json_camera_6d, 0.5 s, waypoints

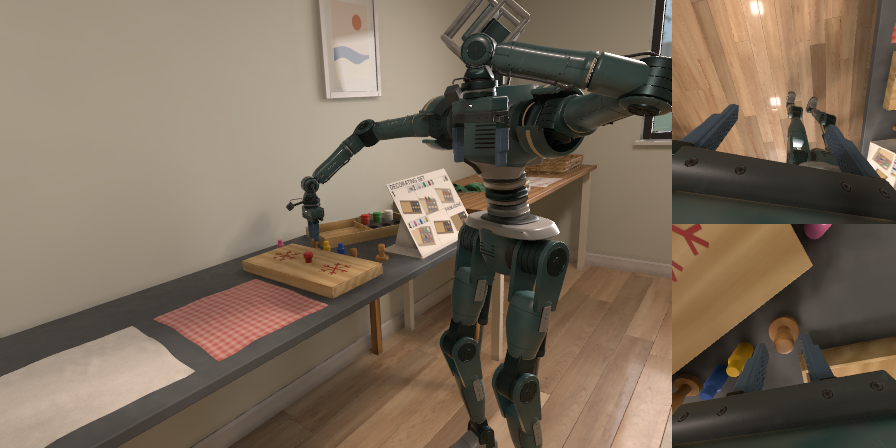R -86 51 1727, 7 97 25, -41 -20 89, 42. L 295 -136 902, 7 97 25, -42 -20 89, 110. Base. Camera 1336, -8 -97 -25
{"right": {"position": [-0.086, 0.051, 1.727], "rotation": [-0.911, 0.164, -0.380, -0.408, -0.204, 0.890], "gripper": 0.042}, "left": {"position": [0.295, -0.136, 0.902], "rotation": [-0.904, 0.170, -0.392, -0.421, -0.195, 0.886], "gripper": 0.110}, "base": [0.000, 0.000, 0.000]}

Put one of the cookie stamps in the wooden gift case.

{"right": {"position": [-0.084, 0.071, 1.732], "rotation": [-0.911, 0.164, -0.380, -0.408, -0.204, 0.890], "gripper": 0.042}, "left": {"position": [0.295, -0.136, 0.902], "rotation": [-0.904, 0.170, -0.392, -0.421, -0.195, 0.886], "gripper": 0.110}, "base": [0.000, 0.000, 0.000]}
